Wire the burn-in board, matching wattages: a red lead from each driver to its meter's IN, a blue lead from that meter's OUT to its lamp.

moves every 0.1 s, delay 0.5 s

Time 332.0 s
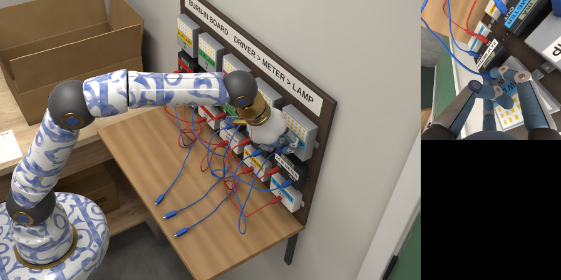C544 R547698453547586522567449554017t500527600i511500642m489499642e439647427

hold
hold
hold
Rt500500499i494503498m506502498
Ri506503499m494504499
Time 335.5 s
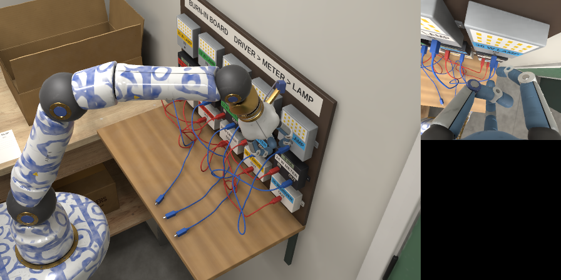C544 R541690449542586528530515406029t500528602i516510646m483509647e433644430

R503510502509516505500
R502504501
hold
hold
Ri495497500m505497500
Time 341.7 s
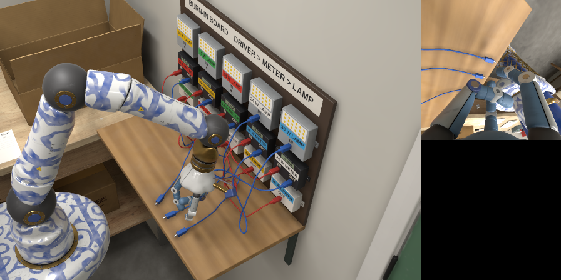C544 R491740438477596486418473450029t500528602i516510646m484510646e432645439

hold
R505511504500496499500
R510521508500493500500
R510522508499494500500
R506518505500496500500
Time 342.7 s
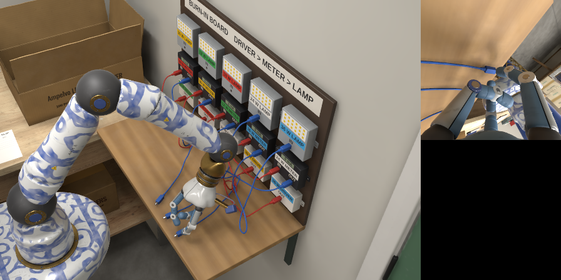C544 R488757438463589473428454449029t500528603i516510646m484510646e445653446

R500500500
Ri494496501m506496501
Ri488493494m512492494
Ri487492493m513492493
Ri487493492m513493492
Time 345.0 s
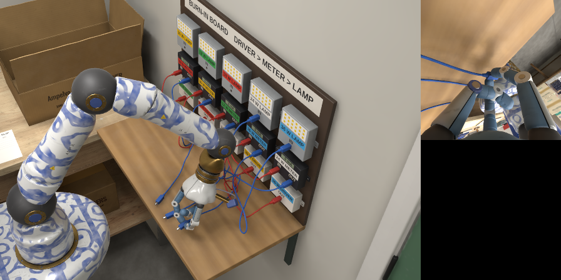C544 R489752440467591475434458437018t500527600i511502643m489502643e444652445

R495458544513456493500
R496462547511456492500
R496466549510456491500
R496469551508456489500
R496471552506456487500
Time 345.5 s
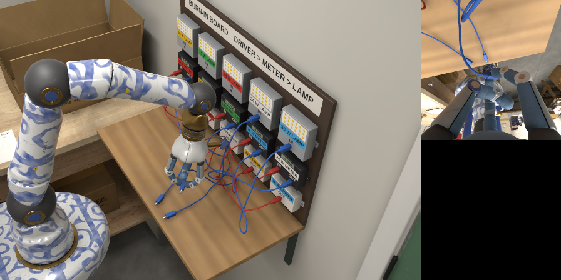C544 R487729452483598486484483403018t500527599i511503643m489502643e424642437

R497474554504456486500
R498476555502456485500
R500479556500457484500
R501482558499457482500
R503487558497458481500
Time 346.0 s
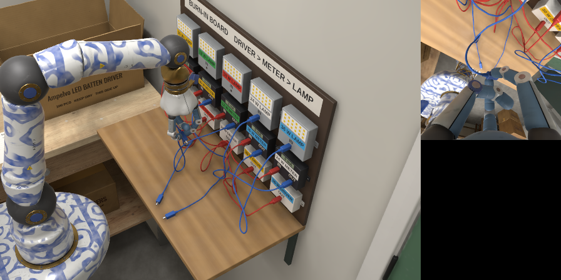C544 R485708480507600502565497424018t500527600i511503643m489502643e413639435

R505492556495460480500
R508498548494464481500
R511503537494470482500
R510506522496478486500
R508506511497486491500
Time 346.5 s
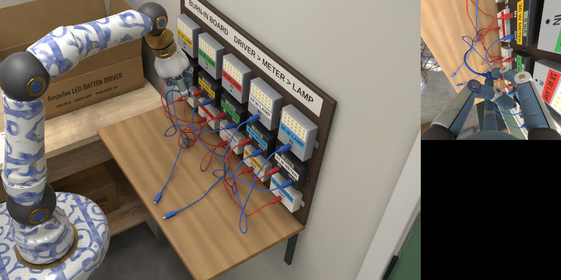C544 R485697510528595517596473492018t500527599i511503643m489502643e412639439

R505504504499493495500
hold
hold
hold
hold
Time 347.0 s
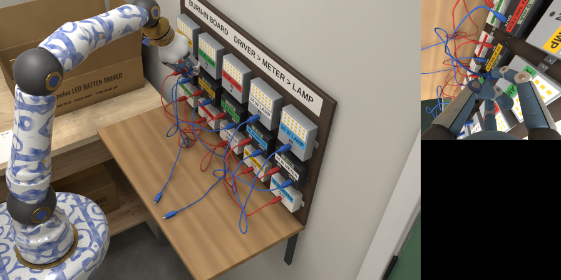C544 R489697529542586527575450543018t500527600i511503643m489502643e417641445

R507499503499501502500
R512499506498502504500
R513501507
R510501506498501501500
R506500505493500496500
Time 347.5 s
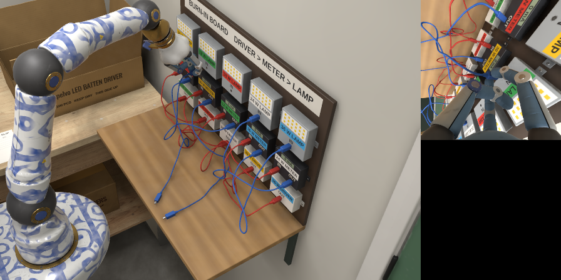C544 R490698530544585528572448546018t500527599i511503643m489502643e417641445

R507501506490500493500
R507501505497500498500
R507501501508500505500
R507501499515500509500
R506501499515500508500
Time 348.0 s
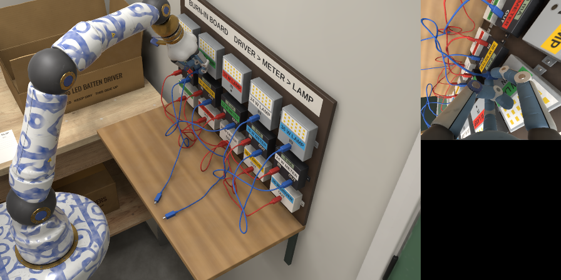C544 R495698533541588524574452547017t500527600i511501643m489502643e422643450

R504501501504500502500
R502502502493500496500
R502502503492501495500
hold
R503501501499500499500
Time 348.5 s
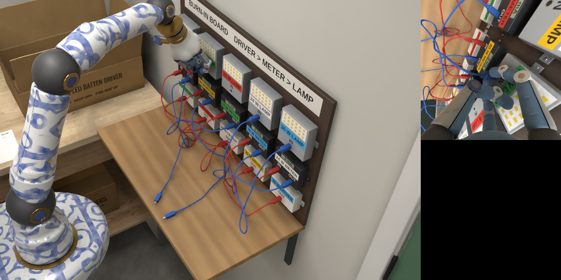C544 R496698534538588530576452544017t500527599i512498642m489499641e424644451

hold
Ri494503498m506502498
R503501501i506503499m494504499
hold
Rt500501501i506504499m494504499
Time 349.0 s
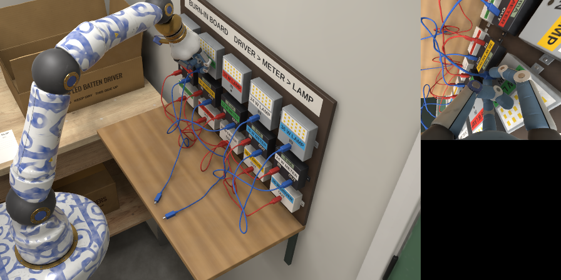C544 R496698534541587526575452546017t500527600i512499642m489499641e424644451

Rt500501502i508507502m492507502
Rt500501502i503507504m497506504
Rt500500501i497504503m502504503
Rt500499498i492503502m504501502
Ri489504501m507501501
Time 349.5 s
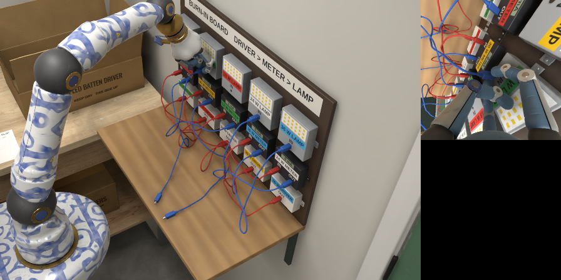C544 R497698534541588526574452546023t500527600i516501640m485502640e424645451

Ri489505501m509501501
Ri492506501m508501501
Ri499507503m503501502
Ri505507503m498501502
Rt500501501i508506501m494502501
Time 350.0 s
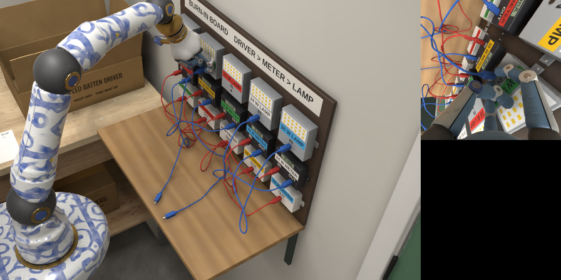C544 R497698534541587526574452546028t500528601i517506644m482508644e424644451

Rt500501502i507503499m492500499
R500500500499499500500i508502499m491500499
R496495497497496501500t500500502i508502499m494500498
R492490495494489500500i508503500m501500499
R491486493489477495500i501501501m504500500
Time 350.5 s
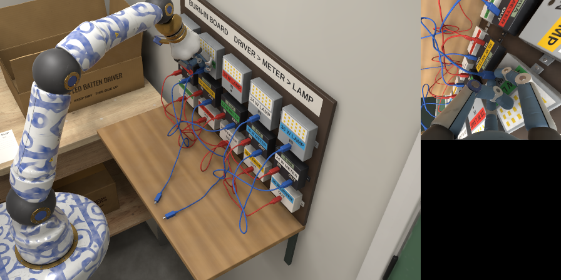C544 R496698534541587526574451546024t500527599i513509647m486509647e424644451

R491485493484465490500i496499501m505501501
R491488492480455486500i494499501
R491492492478449484500
R492496493476447483500
R494497495475447483500
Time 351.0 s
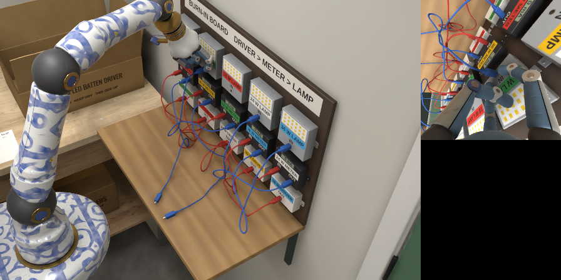C544 R495695533539589525568454557035t500528602i523511645m479509645e424644450

R497498498475447483500
R500499499475447482500e502499494
R501501500475447482500
R502502502474447481500
R503503504474448481500
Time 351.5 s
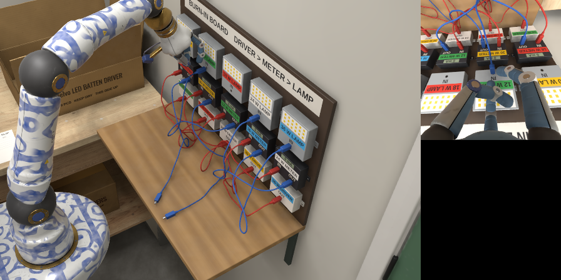C544 R490691529541587526487477596029t500528603i517510646m483510646e420641445

R504506504474449482500
R505510504475452482500
R505513505478457484500
R504514505483466487500
R504513503488476491500
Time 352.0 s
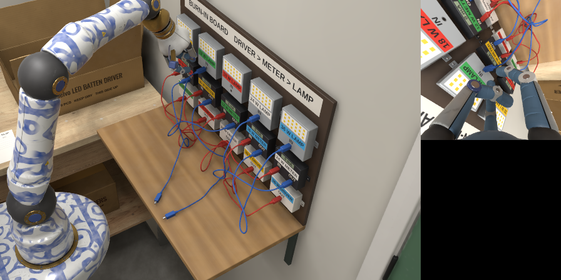C544 R490690529543586528418525551029t500528603i517510646m483510646e420641442

R502507501494488495500
hold
hold
R500500500i497498500m503498500
Ri487493494m513492493
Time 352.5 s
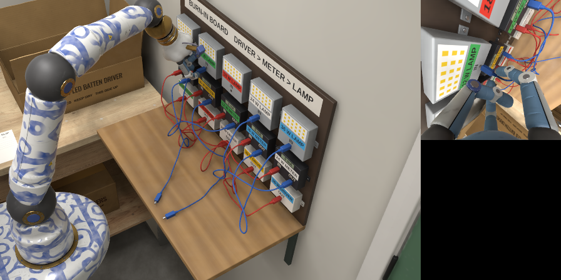C544 R493696531545584529423553465029t500528603i517510646m483510646e423642443

Ri487492493m513492493
Ri487493493m513493493
Ri487493492m513494492
Ri486494491m513495491
Rt500500499i487495492m513495492
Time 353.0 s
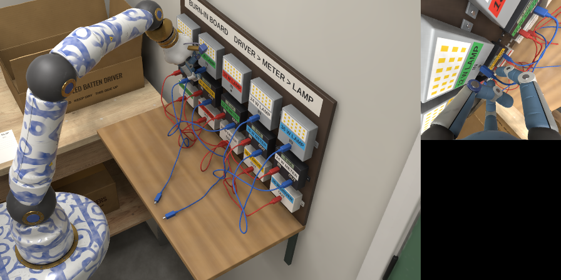C544 R493698532546584529430555455028t500528603i517509646m484509646e424642443

Rt500500498i487496492
hold
hold
R503500502
R505500503
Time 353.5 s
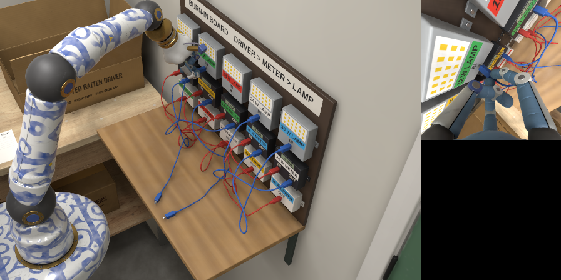C544 R493698532546584529430555455015t500528603i509503642m491503642e424642443

R507500504
R509500504
R511499505
R512499505
R508501504t500499499m511494494
R505501502i489493493
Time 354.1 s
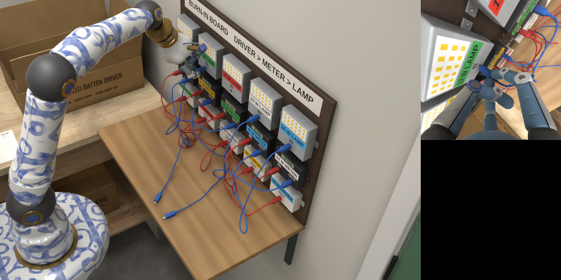C544 R493698532546584529429554455016t500528601i509504642m491503642e424642443

R504502501m511492493
hold
Rt500501501
Rt500501502
Rt500501502i504502499m496502499
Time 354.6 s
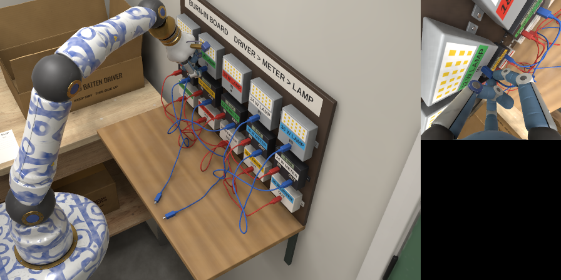C544 R495697533545584529429554454018t500528600i509508643m491507643e427643444

Ri506504499m494504499
Rt500500498i507503499m494503499
Ri507502499m493502499
Rt500499498i507503500m493502498
Ri503502501m495502501
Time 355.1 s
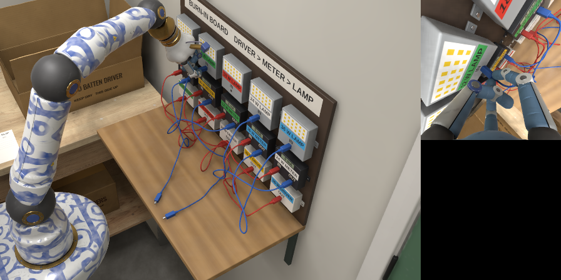C544 R495697533546584529429554454018t500528601i509507643m491506643e426643444

Ri499499503m500499503
R500499500500500501500t500500501i495497502m505497502
Ri496497502m505497502
Rt500501502i499499502m503499502
R500500500t500501502i501500503m500500503
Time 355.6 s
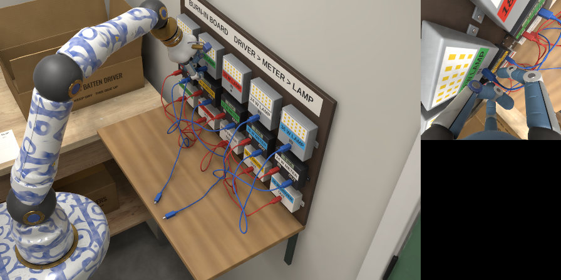C544 R496698533546584529430555455031t500528599i519511641m482511640e427643444

Rm499501503
Rt500500501
R499499499
R496492497
R493486494501501500500
R490484488503507503500
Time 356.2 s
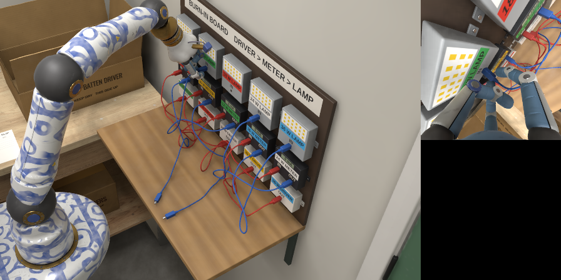C544 R496697533545584529429554455027t500528601i516509645m485509644e427643444

R489488482506514507500
R490495477510524512500
R492503474513533516500
R494508474514540519500
R496511475515545520500
R496512475514547520500
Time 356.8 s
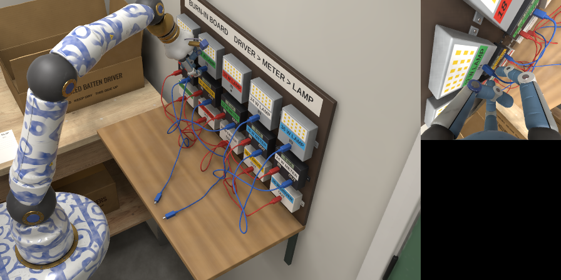C544 R494694532545584530428554456029t500528603i517510647m483510647e423642442

R496513475514548520500
R497514476512549519500
R498514476511550518500
R497514476509550517500
R497515476508551516500
